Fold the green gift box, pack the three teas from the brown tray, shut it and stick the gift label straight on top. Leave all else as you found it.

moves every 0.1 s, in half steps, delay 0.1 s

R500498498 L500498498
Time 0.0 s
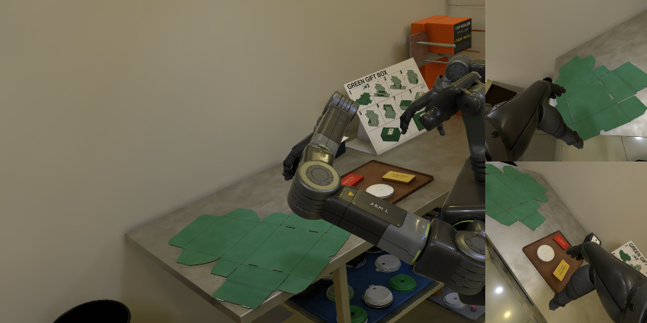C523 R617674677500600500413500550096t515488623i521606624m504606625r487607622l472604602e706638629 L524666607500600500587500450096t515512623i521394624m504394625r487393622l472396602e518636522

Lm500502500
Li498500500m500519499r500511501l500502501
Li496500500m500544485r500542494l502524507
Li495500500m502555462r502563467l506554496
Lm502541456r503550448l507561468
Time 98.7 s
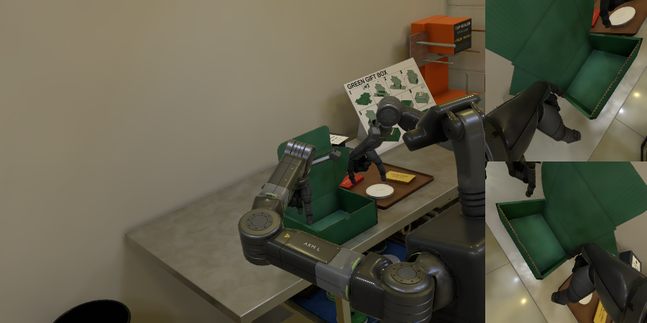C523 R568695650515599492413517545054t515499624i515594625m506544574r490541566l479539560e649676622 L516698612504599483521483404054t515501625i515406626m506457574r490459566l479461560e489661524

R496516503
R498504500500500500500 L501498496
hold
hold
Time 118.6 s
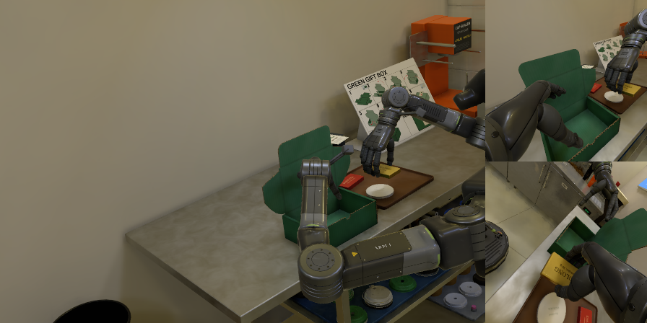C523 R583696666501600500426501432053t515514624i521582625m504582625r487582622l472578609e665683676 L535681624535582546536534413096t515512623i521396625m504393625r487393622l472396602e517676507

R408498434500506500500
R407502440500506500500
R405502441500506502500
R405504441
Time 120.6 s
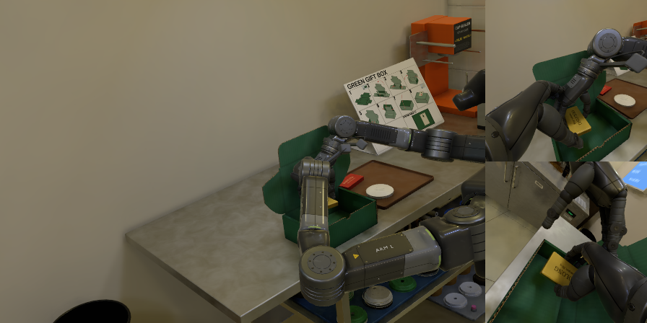C523 R530699634494600496418492444053t516514624i521582625m504582625r487582622l472578609e624678656 L530679623530581551543536417096t515512623i523392623m498398625r486394622l472397603e518676504

Li503510503m518491500
Li502510503m519490500
Lm520489500
Li501511503m521489499
Lm523488499
Lm524488498
R491486479 Lm525487498
Li501511503
Lm525486497
hold
R491490479 Li501511503m526485497
R488512482
R486538486 Li501510503m526484496
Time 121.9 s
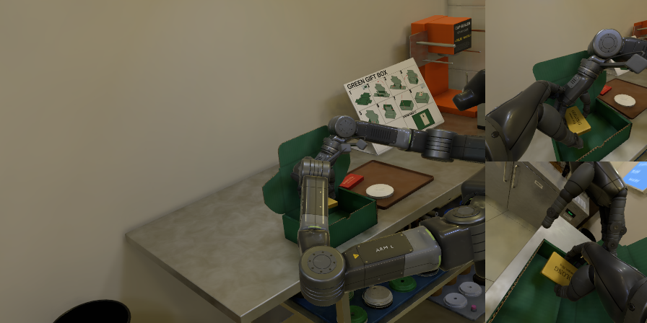C523 R530699634493600496418492444053t516514624i521582625m504582625r487582622l472578609e624678656 L530679623530581551544536417096t515512623i522393623m498397626r486393622l472397603e518676504

R488558486 Li501510503
R494568487 Lm513495497
R502568498 Li500496498m490509502
R506566501 Li499490497m486511503
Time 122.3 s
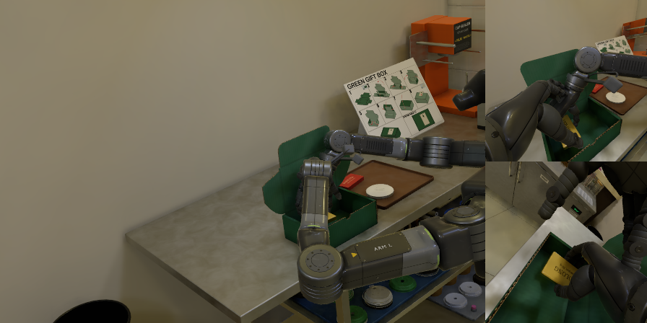C523 R527710633497600498419496441053t516514624i521582625m504582625r487582622l472578609e621682653 L535681624534581547538534414096t515512623i522406628m522382622r487393622l472397603e517676507

R506554501503498494500 Li499489497m490509502
R504538502 Li499490497m493504501
R504528501 Lm495501500
R504522501500500502500t500514499i500493500m500495500 Li500497499m497500500
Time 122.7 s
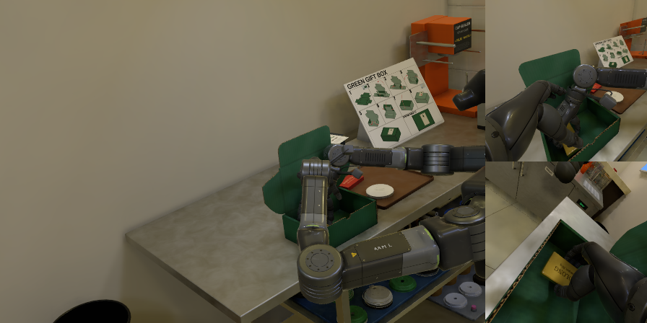C523 R528723633501600500420501440053t516514624i521582625m504582625r487582622l472578609e621688651 L535681624535582546536534413096t515512623i521396625m506394625r487393622l472397603e517676507

R504512501t500505500i500498500m500498500r500499500
Rt500499500i500501500m500501500r500501500l500501500
Rt500499500i500501500r500502500l500502500
Rt500499500i500502500m500502500r500503500l500503500
Rt500498500i500502500m500503500r500503500l500503500
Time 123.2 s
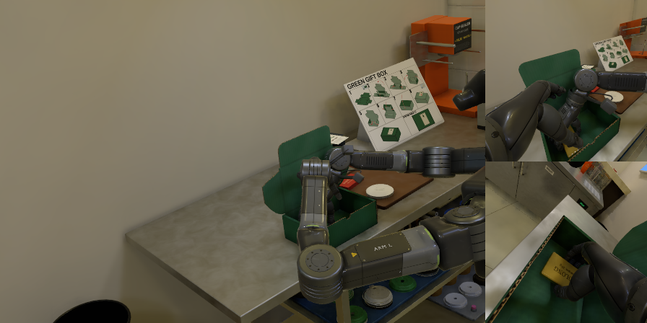C523 R528725633500600500420500440056t516512625i521584625m504583625r487583622l472579609e622690651 L535681624535582546536534413096t515512623i521394624m504393625r487393622l472397603e517676507

Rt500493500i500505500m500507500r500505500l500507500
Rt499493500i500503500m500507500l500508500
Rm500506500
Rt499499500m500504500
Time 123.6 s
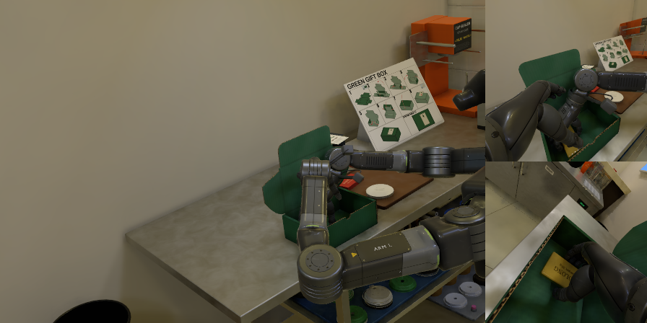C523 R528725633500600500420500440066t516506625i521588625m504588625r487587622l472587609e622690651 L535682624535582546536534413096t515512623i521394624m504393625r487393622l472397603e517676507

R502496498l500501500
R502480500t500501500
R502458500t500501500m501500500e496472501
R504432501m500497500
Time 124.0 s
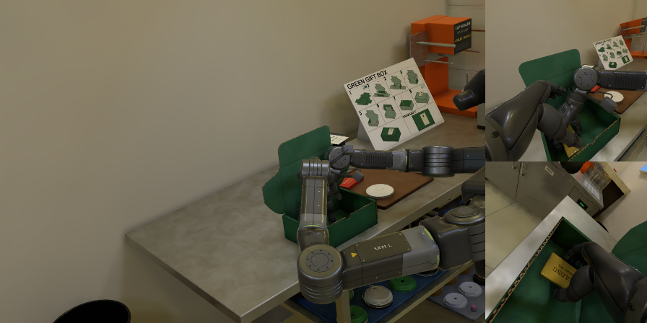C523 R528723633500600500420500440069t515505625i521588625m504591625r487588622l472590609e622689651 L535682624535582546536534413096t515512623i521394624m504393625r487393622l472397603e517676507

R504416499m500496500
R502402498
R504402501t500498500i500503500m500501500r500503500l500503499e492430499
R512416504502504498500e501432506
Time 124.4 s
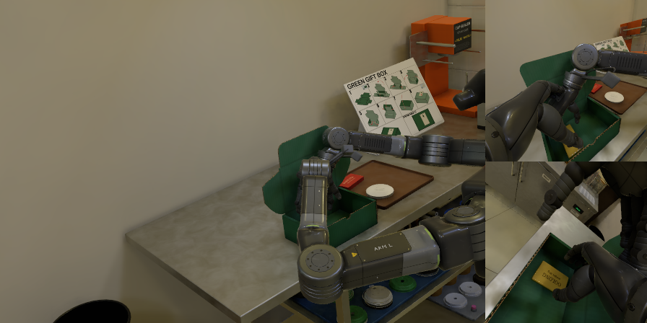C523 R528708633500600499420499440067t515506625i521588625m504588625r487588622l472590609e620680652 L535681624534581547536534413096t515512623i521393624m504393625r487393622l472397603e517676507

R521426507504508501500t500498500i500502500
R536442515504512502500m500501500 Li497505502m497508503
R551450525505520505500 Li495508503m496512504r500502501
R574464538505530505500 Li494510504m495515504r500503501
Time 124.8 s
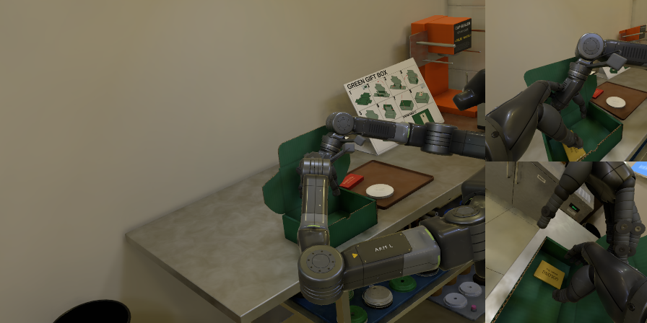C523 R532698635502600498416501445071t515504625i521590625m504590625r487591622l472592608e624673656 L535677624533579551535540415096t515512623i526387621m508384622r488391621l472397603e518676506

R589474548503536504500 Li494512504m495517504r500501500
R600482555504540502500e603498562 Li495513505m496511502
R603494558502542500500e608498554 Li499506502m500498500
R603500558500542500500 Li501497499m501494499
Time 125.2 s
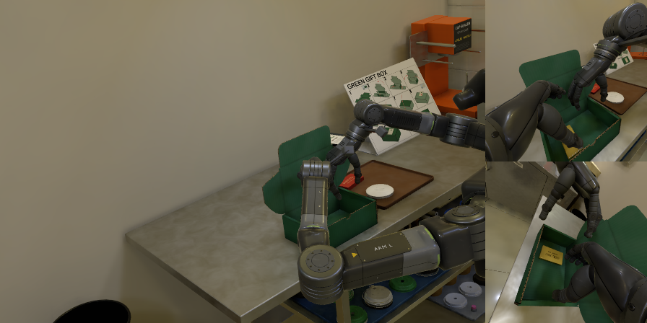C523 R549694645500600500406500467071t515504625i521590625m504590625r487591622l472593608e643674669 L535681624534581547536535413096t515512623i519398625m503400626r487394622l472397603e518676506

R603502558500542498500 Li502495499
R601500561500544498500
R596500567500548500500
R583506575500556500500
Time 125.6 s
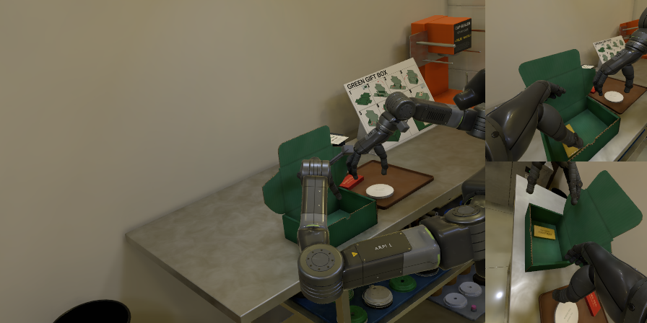C523 R573694659499600500400499503071t515504625i521590625m504590625r487591622l472593608e665674677 L535681624535582546536534413096t515512623i521396625m504394626r487393621l472397603e517676507

R568510583498564498500e570494505
R548512581498566498500
R530510577500560498500
R511514572502550500500
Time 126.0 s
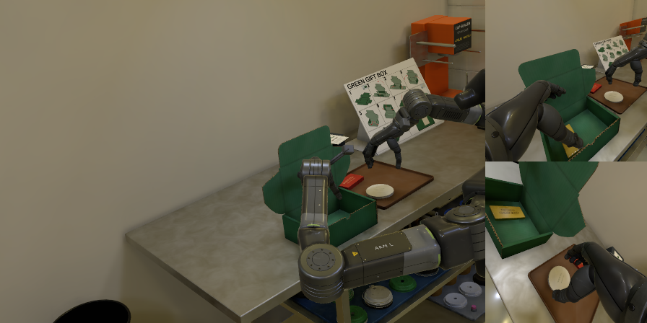C523 R586696676500600500411500546071t515504625i521590625m504590625r487591622l472593608e681674678 L535681624535582546536534413096t515512623i521396625m504394626r487393621l472397603e517676507

R493518570502536500500
R467522566500522498500
R447526566500510500500
R430530570502504500500e434506495
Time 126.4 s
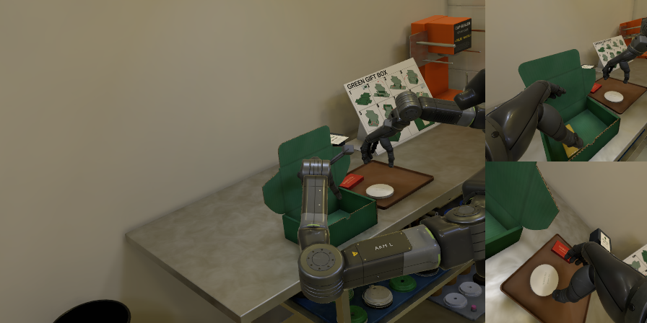C523 R582701691500600499425501566071t515504625i521590625m504590625r487591622l472593608e678675678 L535681624535582546536534413096t515512623i521396625m504394626r487393621l472397603e517676507

R424532571e427504491
R427528565e425504486
R436526556
R454518540
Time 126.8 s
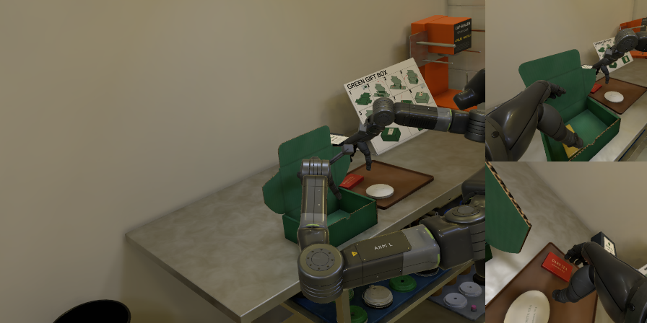C523 R567708705501600499425501567071t515504625i521590625m504590625r487591622l472593608e663676676 L535681624535582546536534413096t515512623i521396625m504394626r487393621l472397603e517676507

R468510528
R484502514
R496498503
hold
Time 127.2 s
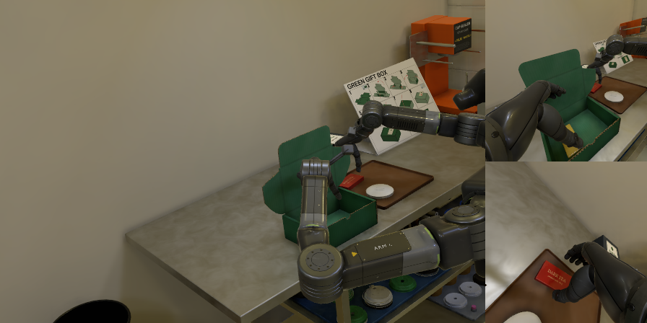C523 R561710711500600500425500566071t515504625i521590625m504590625r487591622l472593608e654676674 L535682624535582546536534413096t515512623i521396625m504394626r487393621l472397603e517676507

hold
hold
hold
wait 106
R505508505498502502500 L480498485500502500500t500490502i500504501m500504500r500505500l500501501
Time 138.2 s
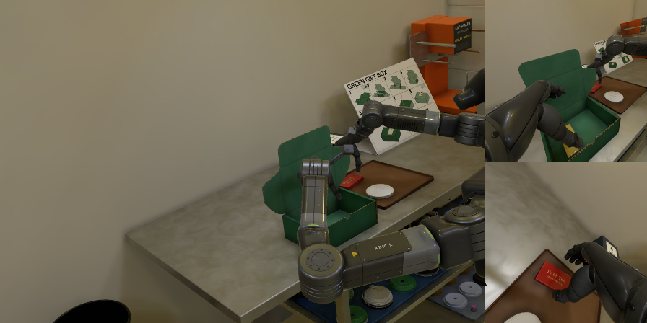C523 R561710711500600500425500566071t515504625i521590625m504590625r487591622l472593608e655676674 L535681624535582546536534413096t515512623i521396625m504394626r487393621l472397603e517676507

R509518507493506505500 L454498468t500484502i500510501m500510500r500510500l500505503
R511524507493506505500 L431498453500504500500t500484501i500510500m500511500r500512500l501507504
R507524505496504503500 L420498445500506500500t500488500i500507499m500511500r500512500l501508504
R506526503 L411498440500506500500t500497500i500507499m500512500r500512500l501509504
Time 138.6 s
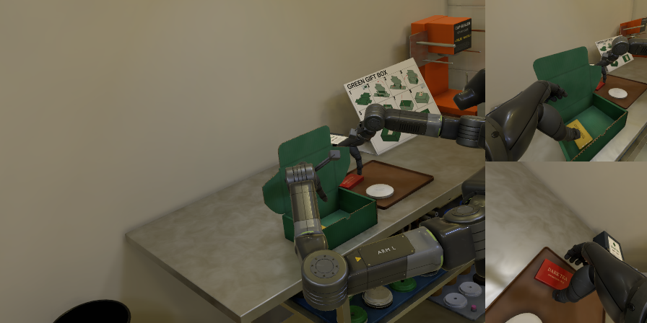C523 R562713712498600497427500569071t515504625i521590625m504590625r487591622l472593608e656679674 L527682619535582545534534412078t515498625i521407626m504403626r488403622l472402606e519677501

R504528501500500502500 L409498438500506500500t500497500i500499500m500501500r500505500
R502528500 L411498438500506500500t500491500i500502500m500500499r500504500l500505501
R502526500 L413498440502506500500t500498500i501502500m500503500r500502500
R502522500 L420498447t499500500m500505500l500502500e501498496
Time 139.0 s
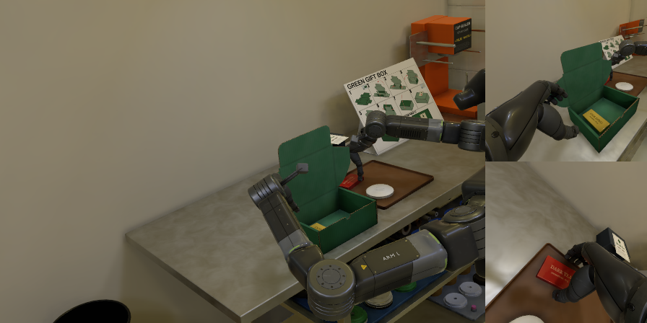C523 R562719712496600496428500569071t515504625i521590625m504590625r487591622l472593608e657682674 L507682606538581544530534411067t515491625i521409626m504409625r488413622l473411609e521678495

R502516498 L431498453500504500500t500502500i500504500m500505500e498496504
R504514501 L450496465t500496500i500501500m500499500e497496508
R504512501t500502500i500497500m500497500r500498500l501497501 L469498478500504500500t501489499i500504500m500501500
Rt500507500i500491500m500492500r500492500l501492501 L487496490t500500499i500501500
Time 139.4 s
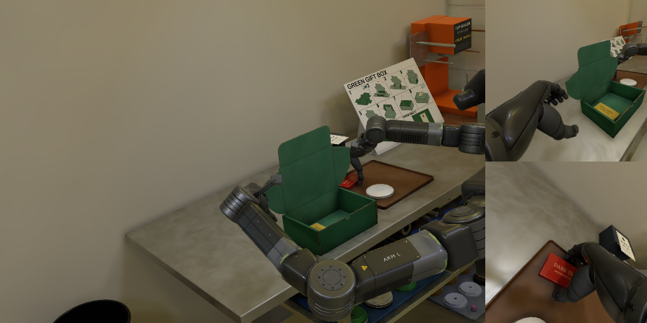C523 R562724712496600496428500569071t515504625i521590625m504590625r487591622l472592608e657684674 L491682596539581544528535410059t515488625i521414626m504414625r488415622l473413609e521678494

Rt500511500i500488500m500488500r500489500l500488501 Lt500505500i500501500m500502500
Rt500511500i500488500m500488500r500488500l500489500
Rt500510500i500499500m500494500r500490500l500496500 L502498498
Rt500501500i500499500m500501500r500494500l500497500
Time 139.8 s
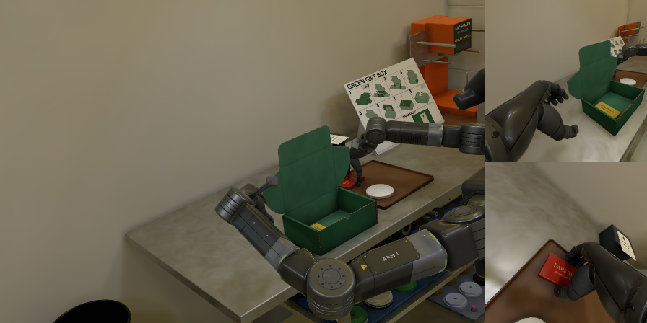C523 R562725712496600496428500569052t515512625i521579625m504580625r487580622l472580609e657685674 L490682595540581543527535410059t515490624i521416626m504415625r488415622l473413609e521678495

Rt500508499i500497500m500500499r501499499
Rt500515498i500492499m500497499r501498499
R502496500t500518498i500492499
R504480501t500518498i500489499m500494500r500498500l500498500
R506460501l500497500
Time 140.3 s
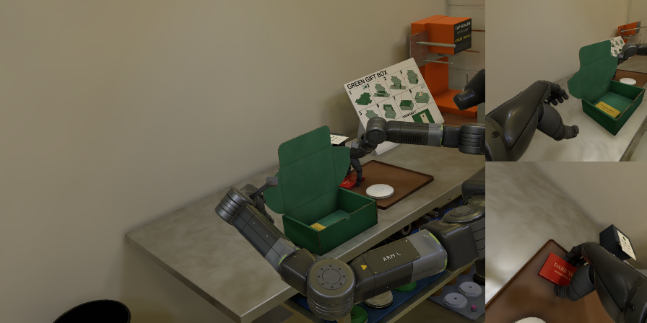C523 R562725712496600496428500569050t516513625i521578625m504579625r487579622l472577609e657685674 L490682595540581543527535410060t515491625i521416626m504415625r488415622l473413609e521678495

R513446496t500518497e505472507
R518444488
R529448476 L504496501
R539458461
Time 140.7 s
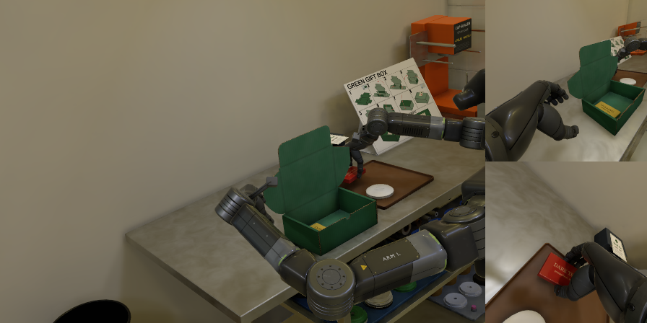C523 R564716712496600497428500569050t516513625i521578626m504579625r487579622l472575609e659680675 L490682595540581543527535410060t515491625i521416626m504415625r488415622l473413609e521678495

R556464445
R565464432
R572462425e567486509
R571462422e566484505
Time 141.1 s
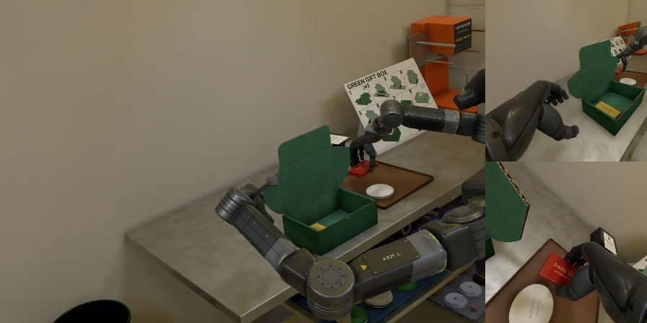C523 R575708701496600497428499569050t516513625i521578626m504579625r487579622l472574609e671679678 L490682595540581543527535410060t515491625i521416626m504415625r488415622l473413609e521678495

R560466425498492498500e552486503
R543468429498480498500
R520476436498468498500
R502478440498458500500
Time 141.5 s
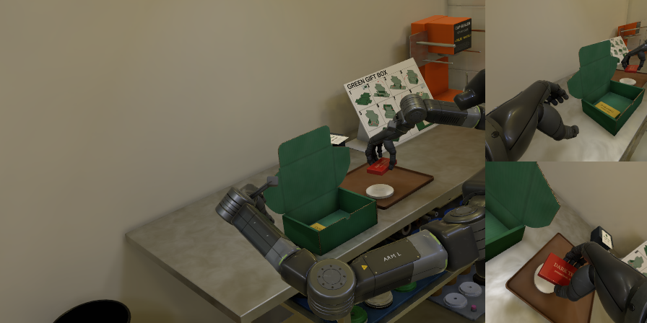C523 R587701685497600497423499564050t516513625i521578626m504579625r487579622l472574609e683676678 L490682595540581543527535410060t515491625i521416626m504415625r488415622l473413609e520678495

R486482438498446500500
R478484435498436500500
R468484433500434500500
R460486432500438500500
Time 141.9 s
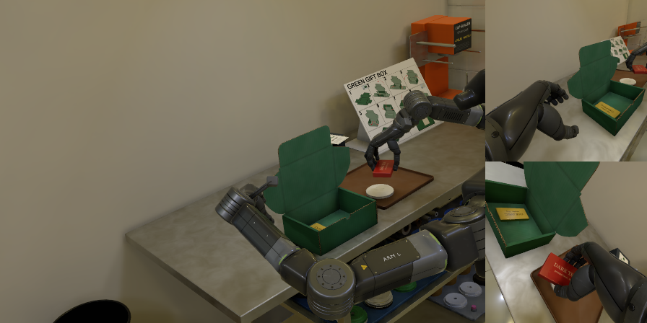C523 R584697672499600495405500532050t516513625i521578626m504579625r487579622l472574609e681676678 L490682595540581543527535410060t515491625i521416626m504415625r488415622l473413609e520678495

R442490432500444500500e430498495
R428494434498452502500e413498489
R414498434498458502500e400498481
R409502438500464500500
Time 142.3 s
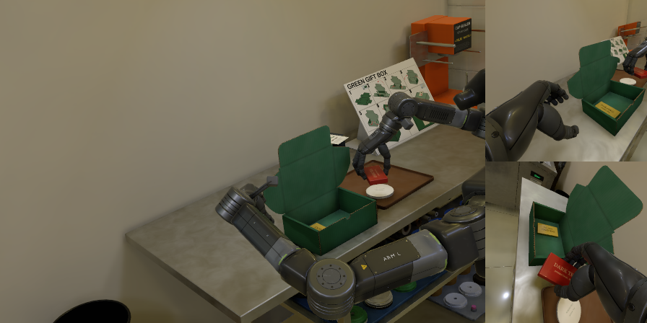C523 R572696658501600495400500491050t516513625i521578626m504579625r487579622l472574609e667676677 L490682595540581543527535410060t515491625i521416626m504415625r488415622l473413609e521678495

R407502440500466500500t499518497
R407502440500466502500
R409502442500466502500
R412502444500468502500
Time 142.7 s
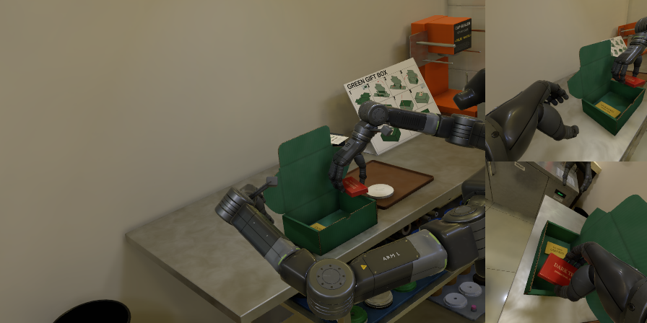C523 R552697645503600495406501465050t515513624i521578626m504579625r487579622l472574609e644675670 L490682595540581543527535410060t515491625i521416626m504415625r488415622l473413609e521678495

R418502447502470502500
R429500455502474502500
R450500467500482502500
R467498478500488502500
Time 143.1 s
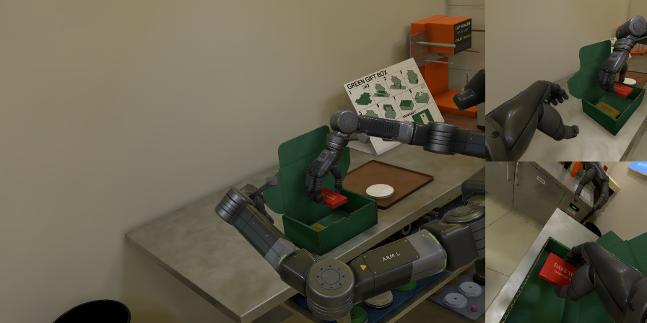C523 R536698635504600496415501447050t515513624i521578626m504579625r487579622l472574609e625673657 L490682595540581543527535410060t515491625i521416626m504415625r488415622l473413609e521678495

R485498488
Rm501494498
hold
hold
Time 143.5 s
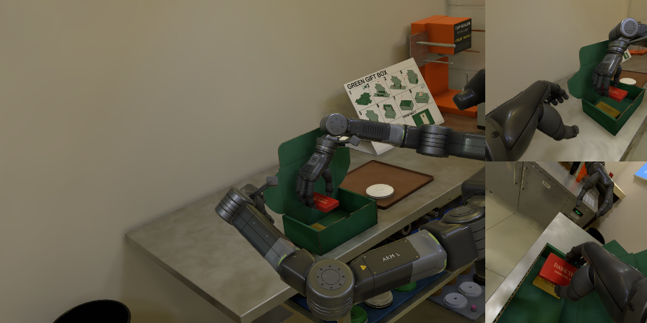C523 R529698631503600496420500440050t515513624i521578626m504579625r487579622l472574609e619672651 L490682595540581543527535410060t515491625i521416626m504415625r488415622l473413609e521678495

hold
hold
R504496501
R504496502 L504496501
hold
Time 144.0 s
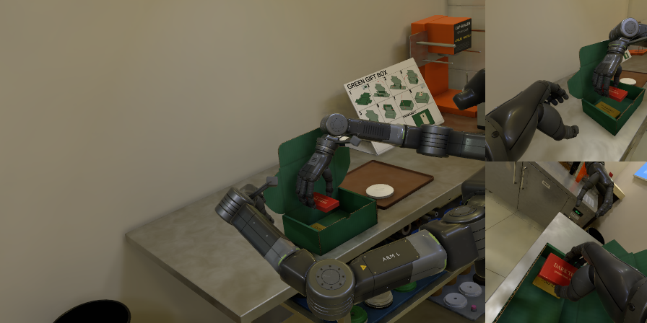C523 R529698631503600496420500441050t515513624i521578626m504579625r487579622l472574609e620672652 L490682595540581543527535410060t515491625i521416626m504415625r488415622l473413609e521678495

R504496501
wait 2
R499516504t501518497i499490498m500494499e498502498
R497536508e498504500
R497554508e502514502
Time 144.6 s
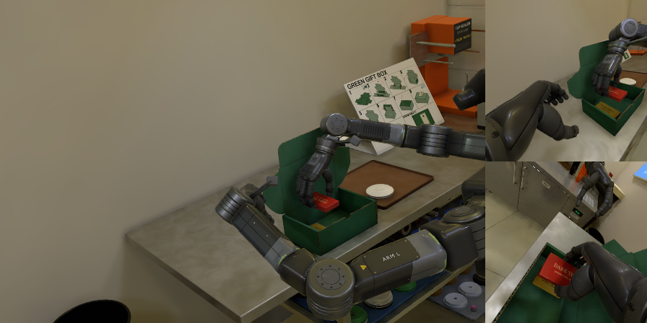C523 R529699631503600496420500441050t515513624i521578626m504579625r487579622l472574609e620672652 L490682595540581543527535410060t515491625i521416626m504415625r488415622l473413609e521678495

R502560502e503524504
R504562501
R504554499
R502542498
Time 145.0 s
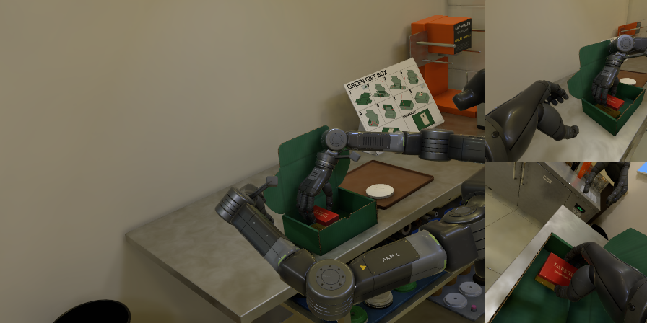C523 R528710632503600496420500441050t515513624i521578625m504578625r487579622l472574609e621677653 L490682595540581543527535410060t515491625i521416626m504415625r488415622l473413609e520678495

R502532498
R502522500
R504520501t501514498i500492499m500496499
Rt500505500i500497500m500498500r500499500
